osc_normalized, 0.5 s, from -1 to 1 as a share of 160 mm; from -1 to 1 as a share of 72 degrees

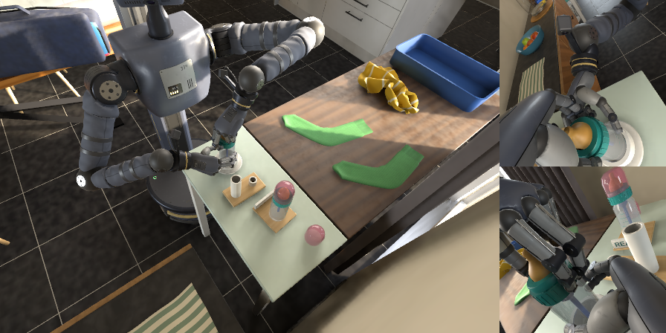R 397 0 77, -24 90 -37, 97 26 -1, 52, tips 15 13 124, 24 80 125, 6 79 125, -10 41 57, -22 41 52. L 396 5 140, -2 7 -100, -15 99 7, 52, tips 16 -13 124, 23 -80 126, 7 -80 125, -10 -43 55, -22 -42 51. Base. Camera 868 -313 825, -41 38 -83, 62 78 5

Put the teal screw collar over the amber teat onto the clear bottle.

[0.000, 0.000, 0.000, 0.000, 0.000, 0.000, 0.23, 0.000, 0.000, 0.000, 0.000, 0.000, 0.000, 0.000, 0.000, 0.000, 0.002, 0.011, -0.004, 0.000, 0.000, 0.000, -0.007, -0.006, -0.002, -0.004, 0.001, -0.782, 0.23, 0.000, 0.000, 0.000, 0.000, 0.000, 0.000, 0.000, 0.000, 0.000, 0.000, 0.000, 0.000, 0.000, 0.000, 0.000, 0.000, 0.000, 0.000]
